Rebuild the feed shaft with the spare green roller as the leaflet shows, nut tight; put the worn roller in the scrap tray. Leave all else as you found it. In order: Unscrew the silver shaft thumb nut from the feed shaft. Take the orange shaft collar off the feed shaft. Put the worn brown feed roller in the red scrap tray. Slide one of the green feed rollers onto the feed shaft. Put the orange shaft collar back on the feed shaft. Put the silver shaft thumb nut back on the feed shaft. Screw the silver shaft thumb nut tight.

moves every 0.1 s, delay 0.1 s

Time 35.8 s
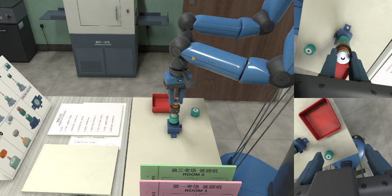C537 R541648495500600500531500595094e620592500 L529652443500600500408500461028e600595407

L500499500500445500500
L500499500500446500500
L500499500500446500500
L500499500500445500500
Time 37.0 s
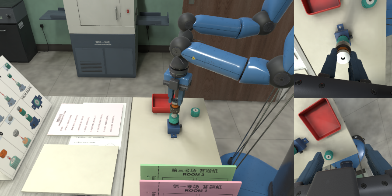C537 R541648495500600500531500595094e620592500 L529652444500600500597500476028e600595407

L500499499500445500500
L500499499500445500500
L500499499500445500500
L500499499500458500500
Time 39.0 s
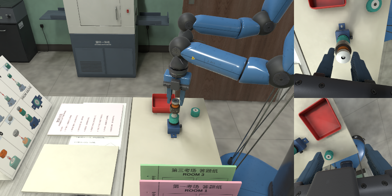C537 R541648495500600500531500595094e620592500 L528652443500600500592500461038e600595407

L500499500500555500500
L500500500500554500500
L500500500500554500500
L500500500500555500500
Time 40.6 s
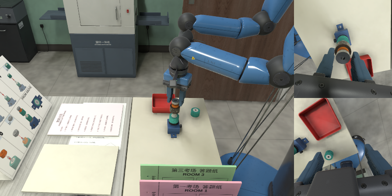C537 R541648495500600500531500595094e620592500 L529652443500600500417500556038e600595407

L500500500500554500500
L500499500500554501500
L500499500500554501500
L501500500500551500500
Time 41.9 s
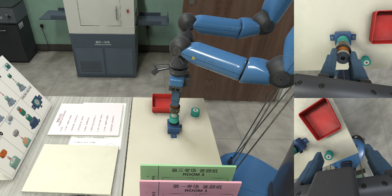C537 R541648495500600500531500595094e620592500 L529652444500600500524500597029e600595407

L500499499500496500500
L500499499500476500500
L500499499500456500500
L500499499500447500500
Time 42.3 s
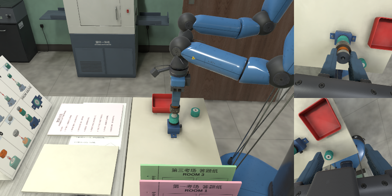C537 R541648495500600500531500595094e620592500 L529652444500600500499500600029e600595407

L500499500500446500500
L500499500500446500500
L500499500500445500500
L500499500500445500500
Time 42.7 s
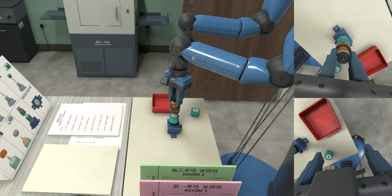C537 R541648495500600500531500595094e620592500 L529652443500600500419500559029e600595407

L500499500500446500500
L500499500500446500500
L500499500500445500500
L500499500500445500500
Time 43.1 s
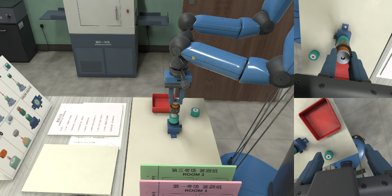C537 R541648495500600500531500595094e620592500 L529652443500600500400500491029e600595407

L500499500500445500500
L500499500500446500500
L500499500500446500500
L500499500500445500500
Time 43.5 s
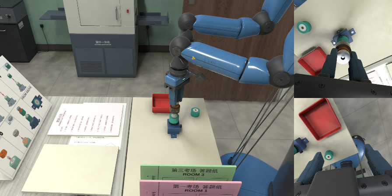C537 R541648495500600500531500595094e620592500 L529652444500600500440500420029e600595407

L500499499500445500500
L500499499500446500500
L500499499500446500500
L500499500500445500500
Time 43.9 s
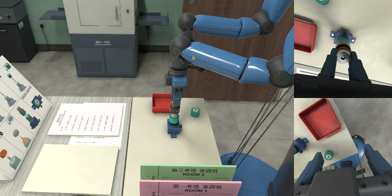C537 R541648495500600500531500595094e620592500 L529651444500600500528500404029e600595407

L500499499500445500500
L500499499500446500500
L500499499500445500500
L500499499500445500500
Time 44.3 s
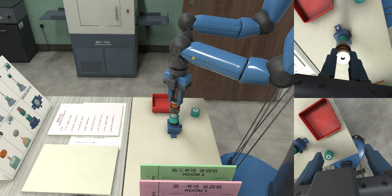C537 R541648495500600500531500595094e620592500 L529651444500600500585500447029e600595407

L500499499500445500500
L500499499500445500500
L500499499499446500500
L500499499499446500500
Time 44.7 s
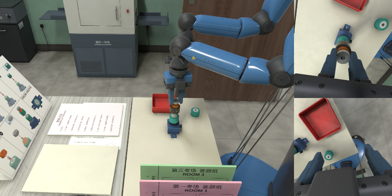C537 R541648495500600500531500595094e620592500 L529651444500600500593500537029e600595407

L500499499500449500500
L500499499500468500500
L500499499500489500500
hold
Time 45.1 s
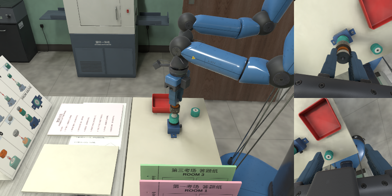C537 R541648495500600500531500595094e620592500 L529651444500600500565500576029e600595407

hold
L500499499500500500510
hold
hold
hold
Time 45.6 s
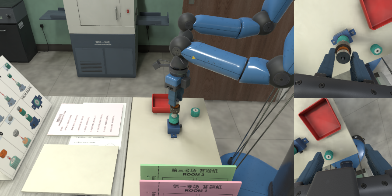C537 R541648495500600500531500595094e620592500 L528651443500600500564500577039e600595407

L501500500500513500500
L501500500500535500500
L500500500500550500500
L500500500500554500500
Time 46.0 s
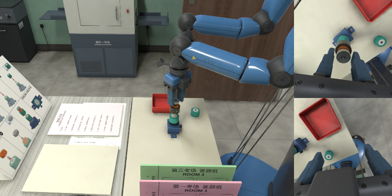C537 R541648495500600500531500595094e620592500 L529651443500600500586500550039e600595407

L500500500500554500500
L500500500500554500500
L500500500500555500500
L501499500500555500500
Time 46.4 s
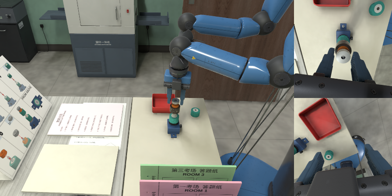C537 R541648495500600500531500595094e620592500 L528651443500600500592500460039e600595407

L501499500500554500500
L500500500500554500500
L500500500500555500500
L500500500500555500500
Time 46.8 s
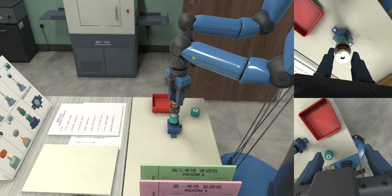C537 R541648495500600500531500595094e620592500 L529651443500600500533500405039e600595407

L500500500499554500500
L500500500499554500500
L500499500500555500500
L500499500500555500500
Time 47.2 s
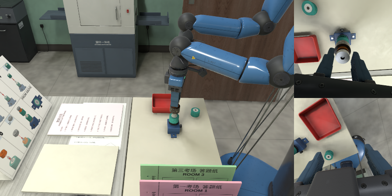C537 R541648495500600500531500595094e620592500 L528651443500600500452500412039e600595407

L501500500500554500500
L501500500500554500500
L500500500500555500500
L500499500500555500500
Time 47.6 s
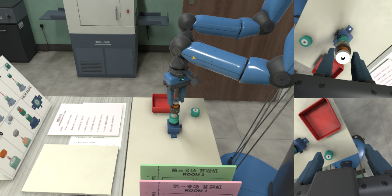C537 R541648495500600500531500595094e620592500 L529651443500600500403500476039e600595407

L500499500500554500500
L500500500500554500500
L500500500500555500500
L500500500500555500500
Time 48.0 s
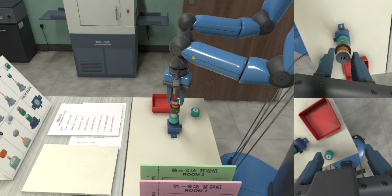C537 R541648495500600500531500595094e620592500 L529651443500600500417500556039e600595407

L500500500500554500500
L500500500500554500500
L500499500500554500500
L500499500500555500500
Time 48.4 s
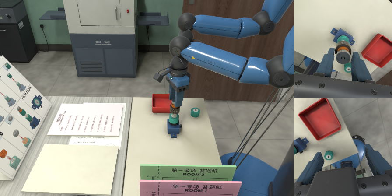C537 R541648495500600500531500595094e620592500 L528651443500600500475500597039e600595407

L500500500500542500500
L500500500500520500500
hold
hold
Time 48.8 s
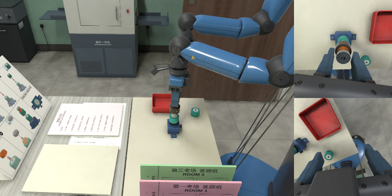C537 R541648495500600500531500595094e620592500 L528651443500600500523500597039e599595407

L501500500500500500461
hold
hold
L500499500
hold
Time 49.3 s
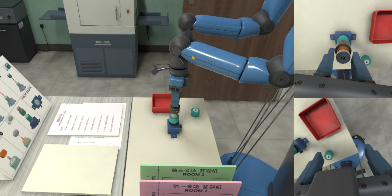C537 R541648495500600500531500595094e620592500 L529651443500600500523500597032e600595407

hold
L500499500500487500500
L500499500500465501500
L500499499500451501500
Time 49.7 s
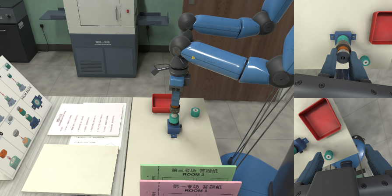C537 R541648495500600500531500595094e620592500 L529651444500600500508500600029e600595407

L500499499500446500500
L500499499500445500500
L500499499500446500500
L500499499500446500500
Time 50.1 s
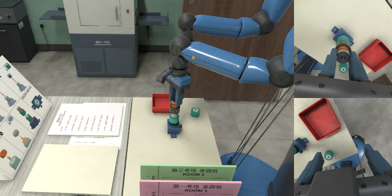C537 R541648495500600500531500595094e620592500 L529651444500600500433500574029e600595407

L500499499500445500500
L500499499500445500500
L500499499500445500500
L500499499500445500500
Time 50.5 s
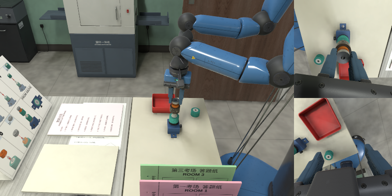C537 R541648495500600500531500595094e620592500 L529651444500600500400500501029e600595407

L500499499500446500500
L500499499500446500500
L500499499500445500500
L500499499499445500500
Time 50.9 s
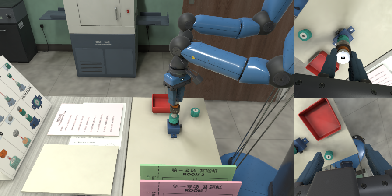C537 R541648495500600500531500595094e620592500 L529651444500600500432500427029e600595407

L500499499499446500500
L500499499500446500500
L500499499500445500500
L500499499499445500500
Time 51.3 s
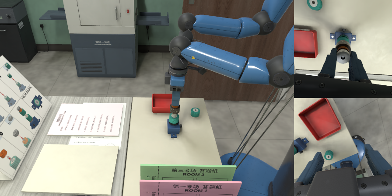C537 R541648495500600500531500595094e620592500 L529651444500600500508500400029e600595407

L500499499500446500500
L500499499500446500500
L500499499499445500500
L500499500499445500500
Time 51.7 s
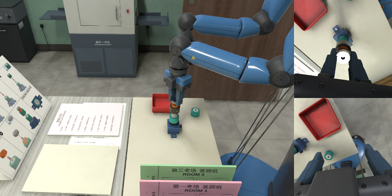C537 R541648495500600500531500595094e620592500 L529651444500600500579500439029e600595407

L500499500500445500500
L500499500500446500500
L500499499500446500500
L500499499500446500500
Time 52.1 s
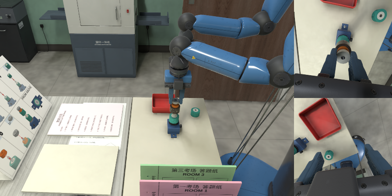C537 R541648495500600500531500595094e620592500 L529651444500600500599500517029e600595407

L500499499500445500500
L500499500500457500500
L500499500500480500500
hold
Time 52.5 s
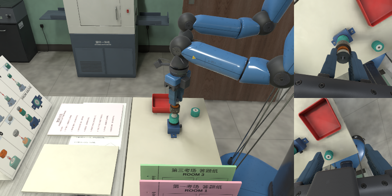C537 R541648495500600500531500595094e620592500 L529651444500600500568500574029e600595407

hold
L500499499500500500510
L500499499500500500509
hold
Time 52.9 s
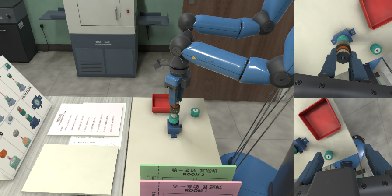C537 R541648495500600500531500595094e620592500 L529651444500600500565500576029e600595407

hold
hold
hold
L500500501500504500500
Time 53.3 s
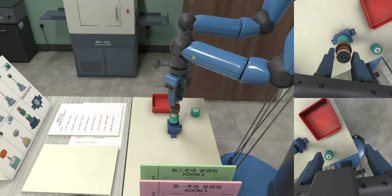C537 R541648494500600500531500595094e620592500 L529651443500600500565500576038e600595407

L500500501500523500500
L500500500500543500500
L501500500500552500500
L501500500500555500500
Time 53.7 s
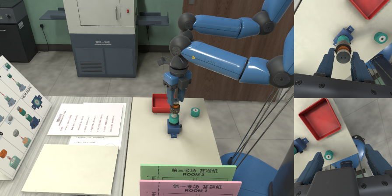C537 R541648495500600500531500595094e620592500 L528651443500600500591500542038e600595407

L500500500500555500500
L500499500500554500500
L500499500500554500500
L500500500500555500500
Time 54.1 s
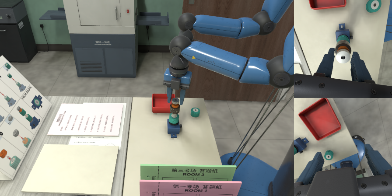C537 R541648495500600500531500595094e620592500 L529651443500600500592500461038e600595407

L500500500500555500500
L500500500500554500500
L500500500500554500500
L500500500500554500500
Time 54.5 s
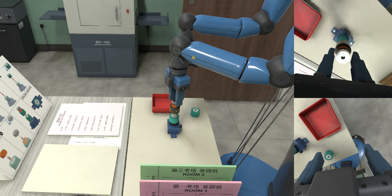C537 R541648495500600500531500595094e620592500 L528651443500600500533500406038e600595407

L501499500500555500500
L501499500500555500500
L500500500500555500500
L500500500500554500500
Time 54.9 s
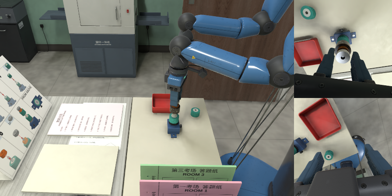C537 R541648495500600500531500595094e620592500 L529651444500600500443500418038e600595407

L500500500500554500500
L500500500500554500500
L500499500500555501500
L500499500500555501500
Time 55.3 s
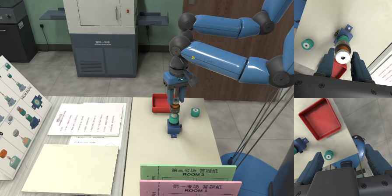C537 R541648495500600500531500595094e620592500 L528651444500600500403500476038e600595407

L501500499500554500500
L500500499500554500500
L500500500500555500500
L500500500500555500500
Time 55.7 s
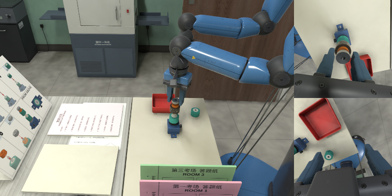C537 R541648495500600500531500595094e620592500 L528651443500600500417500555038e600595407

L500500500500554500500
L500499500500554500500
L500499500500555500500
L500500500500551500500
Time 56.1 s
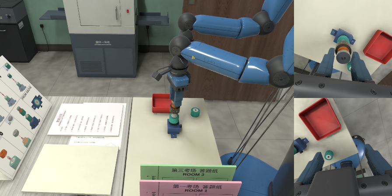C537 R541648495500600500531500595094e620592500 L528651443500600500495500600038e600595407

L501500500500531500500
L500499500500511501500
L500500500
L500500500500500500462
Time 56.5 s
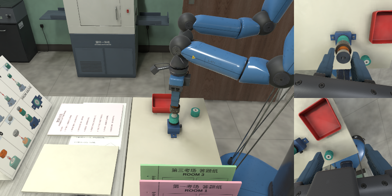C537 R541648495500600500531500595094e620592500 L528651443500600500524500597038e600595407

hold
hold
hold
hold
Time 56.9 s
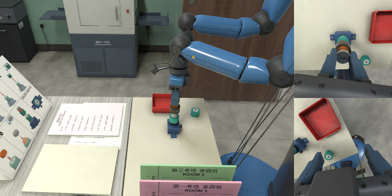C537 R541648495500600500531500595094e620592500 L528651444500600500524500597029e600595407

hold
L500500499500496500500
L500500499500476500500
L500500499500456500500
L500500499500447500500
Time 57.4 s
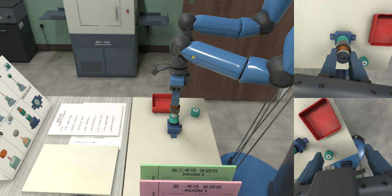C537 R541648495500600500531500595094e620592500 L528651444500600500499500600029e600595407

L500500500500446500500
L500500500500445500500
L500500500500445500500
L500500500500445500500
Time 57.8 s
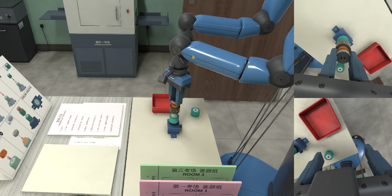C537 R541648495500600500531500595094e620592500 L529651443500600500426500567029e600595407

L500500500500446500500
L500500500500446500500
L500500500500445500500
L500500500500445500500
